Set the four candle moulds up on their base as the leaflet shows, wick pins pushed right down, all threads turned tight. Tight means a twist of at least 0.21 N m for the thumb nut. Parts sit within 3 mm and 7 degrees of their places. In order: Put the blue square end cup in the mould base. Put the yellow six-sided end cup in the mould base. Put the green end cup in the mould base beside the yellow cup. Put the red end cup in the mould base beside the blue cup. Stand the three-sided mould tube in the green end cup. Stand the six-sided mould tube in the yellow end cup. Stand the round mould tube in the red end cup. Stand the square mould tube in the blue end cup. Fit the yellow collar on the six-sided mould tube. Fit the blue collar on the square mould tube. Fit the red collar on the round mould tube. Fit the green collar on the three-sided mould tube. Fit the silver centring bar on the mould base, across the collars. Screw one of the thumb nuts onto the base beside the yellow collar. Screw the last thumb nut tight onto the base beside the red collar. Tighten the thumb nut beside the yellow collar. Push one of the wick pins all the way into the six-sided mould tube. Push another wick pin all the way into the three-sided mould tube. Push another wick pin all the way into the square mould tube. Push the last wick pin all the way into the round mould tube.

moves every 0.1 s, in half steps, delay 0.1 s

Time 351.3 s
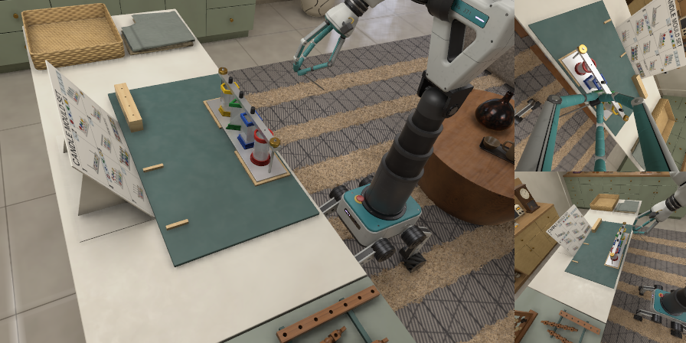C546 R544648492443581486432463563006t500488699i502501698m488506698e548596582

R481502464486504540500e496482462
R481502464486504540500e496468457
R481502464486504540500e499458451
R481504464486502540500e500456450
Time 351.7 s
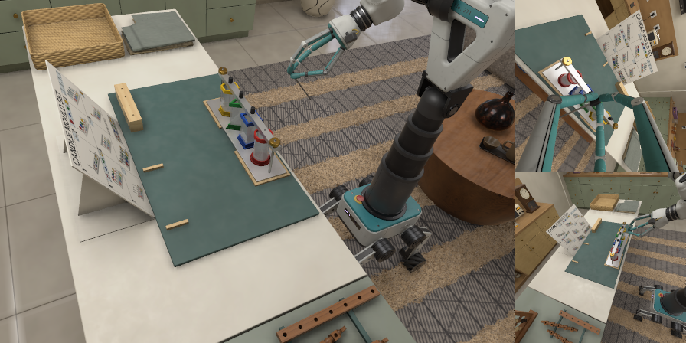C546 R539647487426565482443454568006t500488699i502501698m488506698e547594574

R481504464486502540500e502456441
R479504464486502540500e503460436
R479506464486502540500e505466427
R479506464485502539500e506468426
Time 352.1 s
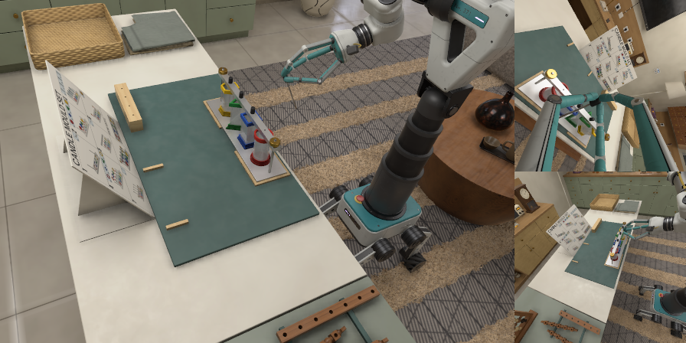C546 R535646481413546479455448572006t500488699i502501698m488507698e547588564

R479506464485502539500e511470416
R477506465485500539500e514472416
R477506465486500540500e517480410
R478506467485500539500e520482410
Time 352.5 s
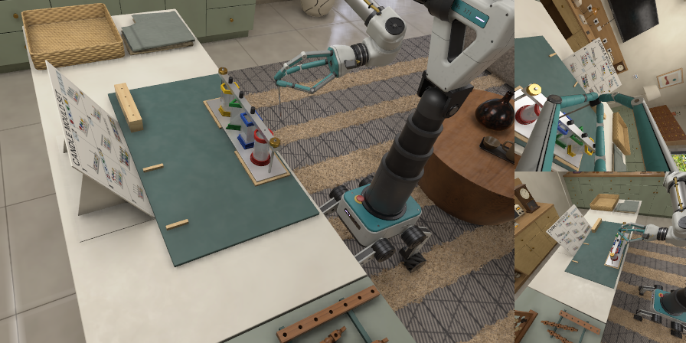C546 R530645475406524478468445577006t500488699i503501698m488507698e548584549

R485518474490500528500e521484419
R493528486494500516500e519486437
R498526494e513486462
R502516499e506490487
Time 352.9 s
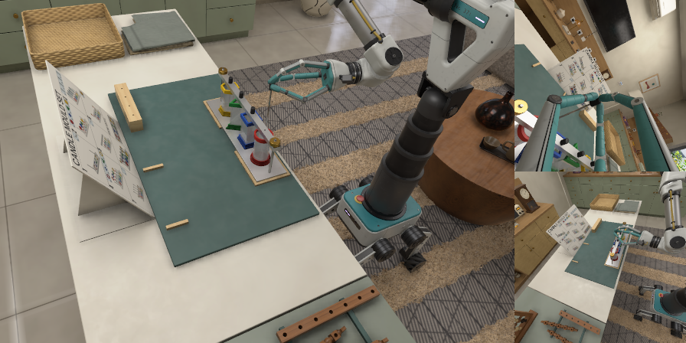C546 R526646471403506476477445581006t500488699i503501698m488507698e551582535

hold
hold
hold
hold
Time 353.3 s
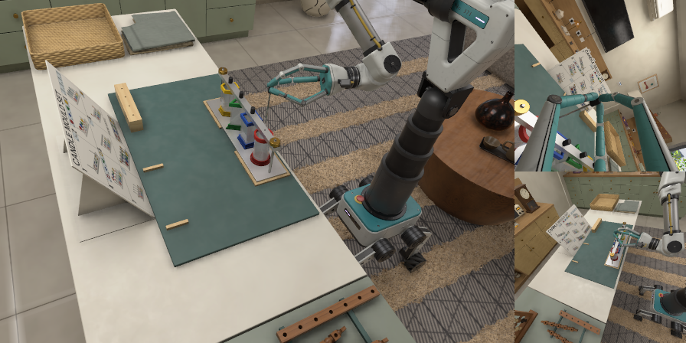C546 R526648471403505476477446581006t500488699i503501698m488507698e552582532

R503500498501500497500e504488502
Re506478501
R503502498e508476494
R504506499e511476488
R502510499e512478485
